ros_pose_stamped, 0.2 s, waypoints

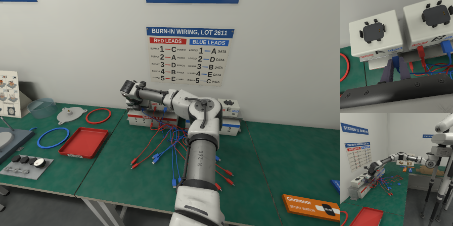R 915 247 146, 54 -2 -84, -3 -100 0, 16. Base. Head 7 39. Camera 255 10 657, 77 10 -63, 13 -99 0
pose: {position: {x: 0.9149, y: 0.2467, z: 0.1458}, orientation: {x: 0.959, y: -0.013, z: 0.284, w: 0.005}}
gripper: {position: 0.0158}
base: {forward: 0.0000, left: 0.0000, turn_left: 0.000}
head: {pan: 0.126, tilt: 0.675}

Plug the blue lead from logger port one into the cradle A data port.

pose: {position: {x: 0.9259, y: 0.2471, z: 0.1448}, orientation: {x: 0.959, y: -0.016, z: 0.285, w: 0.004}}
gripper: {position: 0.0000}
base: {forward: 0.0001, left: 0.0000, turn_left: 0.000}
